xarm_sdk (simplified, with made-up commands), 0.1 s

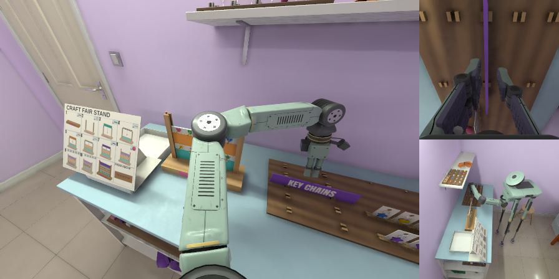R 642 -376 131, -6 -20 -98, 95 -30 0, 22. Base. Head 3 36. Camera 244 4 553, 81 4 -59, 5 -100 0
arm.set_servo_cartesian([642.2, -375.7, 130.9, 179.9, 11.8, 72.6])
arm.set_gripper_position(156)
base.move(0.0, 0.0, 0.0)
head.move(2.9, 35.9)

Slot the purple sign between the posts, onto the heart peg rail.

arm.set_servo_cartesian([629.5, -401.4, 110.9, 179.7, 12.1, 72.6])
base.move(-0.2, -0.2, 0.0)
